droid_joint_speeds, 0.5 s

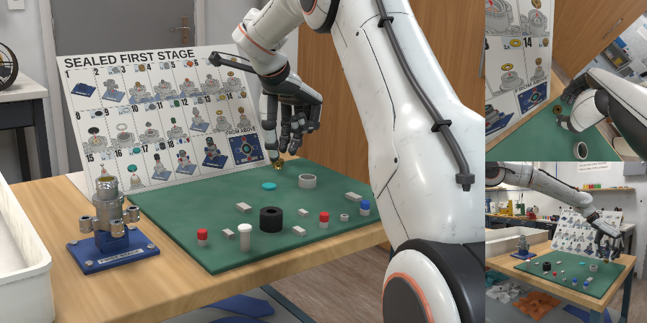R joints 25 43 65 -50 57 49, 739 -405 55, 1 0 -100, 33 -94 0, 38, tips 22 37 176, 34 96 178, 9 96 178, -14 57 94, -31 55 85. Torso joints 448. Base. Camera -97 340 406, 75 -57 -32, -61 -80 0

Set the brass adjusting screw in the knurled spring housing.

[-0.02, 0.03, 0.00, -0.02, -0.01, 0.04, 0.73, 0.000, 0.000, 0.000, 0.000, 0.000, 0.000, 0.000, 0.000, 0.000, 0.000, 0.000, 0.000, 0.000, 0.000, 0.000, 0.000, 0.000, 0.000, 0.000]
